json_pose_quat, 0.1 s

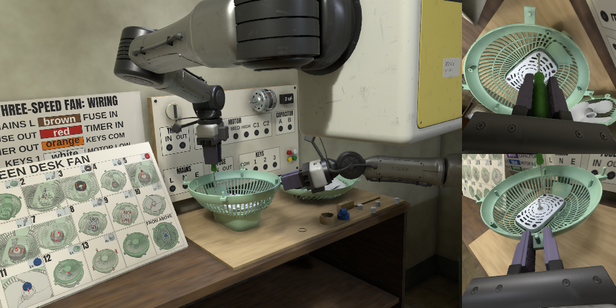R 405 -156 133, 74 62 -26, 64 -76 0, 16. L 578 -35 197, 1 -1 -100, 56 -83 1, 19. Base. Camera -314 591 431, 77 -60 -20, -62 -78 -6
{"right": {"position": [0.405, -0.156, 0.133], "rotation": [0.209, -0.747, -0.273, -0.570], "gripper": 0.016}, "left": {"position": [0.578, -0.035, 0.197], "rotation": [0.003, 0.957, 0.291, 0.002], "gripper": 0.019}, "base": [0.000, 0.000, 0.000]}

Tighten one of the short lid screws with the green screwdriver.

{"right": {"rotation": [0.209, -0.746, -0.274, -0.570], "gripper": 0.009}, "left": {"position": [0.578, -0.034, 0.196], "rotation": [0.000, 1.000, 0.025, 0.002], "gripper": 0.012}}
